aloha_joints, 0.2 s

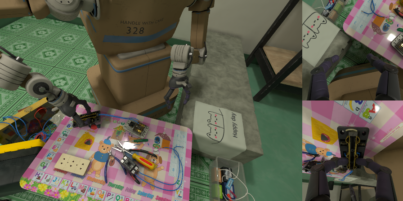R joints 59 99 -88 137 -24 -9 -51, 245 -333 329, 16 43 -89, -94 34 0, 17, tips 0 -18 130, 0 15 131. L joints 43 5 -63 120 5 -112 139, 377 41 352, 35 -6 -93, -18 -98 0, 72, tips 0 45 146, 0 -44 147. Torso joints 17. Camera 638 -340 890, -48 40 -78, 53 84 11
[0.749, 0.090, -1.101, 2.100, 0.094, -1.950, 2.420, 0.57, 0.000, 0.045, 0.146, 0.000, -0.044, 0.147, 1.024, 1.728, -1.527, 2.394, -0.418, -0.162, -0.894, 0.13, 0.000, -0.018, 0.130, 0.000, 0.015, 0.131, 0.017]

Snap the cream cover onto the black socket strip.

[0.749, 0.090, -1.101, 2.100, 0.094, -1.950, 2.420, 0.57, 0.000, 0.045, 0.146, 0.000, -0.044, 0.147, 1.054, 1.606, -1.444, 2.393, -0.603, -0.203, -0.899, 0.02, 0.000, -0.011, 0.127, 0.000, 0.004, 0.125, 0.017]
